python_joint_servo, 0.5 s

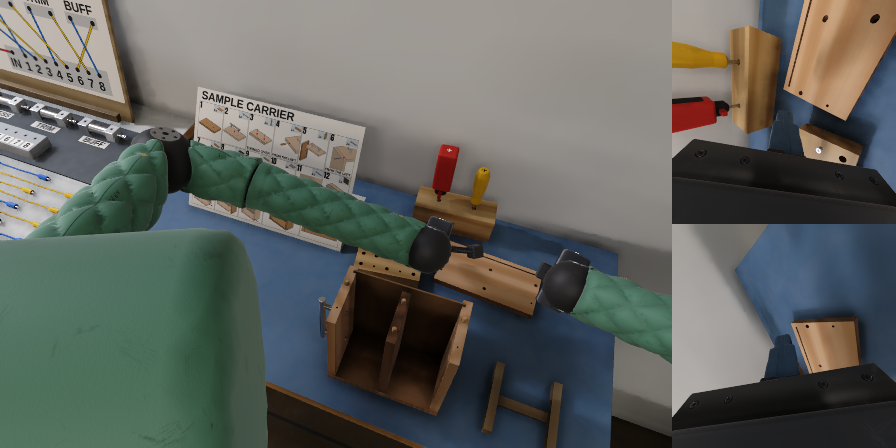R joints 87 59 -115 115 27 -56 6, 790 -334 102, 68 -6 -73, -71 18 -68, 0. L joints 74 21 -101 102 25 -74 3, 804 -87 77, 70 -4 -71, -71 4 -70, 0. Torso joints 756. Base. Camera 97 -125 931, 60 24 -76, 37 -93 0
right.servo_j([1.512, 1.029, -2.001, 2.005, 0.468, -0.973, 0.110])
right.gripper.move(0.000)
left.servo_j([1.283, 0.369, -1.756, 1.776, 0.430, -1.299, 0.044])
left.gripper.move(0.000)
torso.move(0.756)
base.move(0.000, 0.000, 0.000)

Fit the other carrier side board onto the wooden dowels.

right.servo_j([1.456, 1.002, -2.049, 1.955, 0.323, -0.918, 0.096])
left.servo_j([1.254, 0.361, -1.772, 1.745, 0.388, -1.270, 0.053])
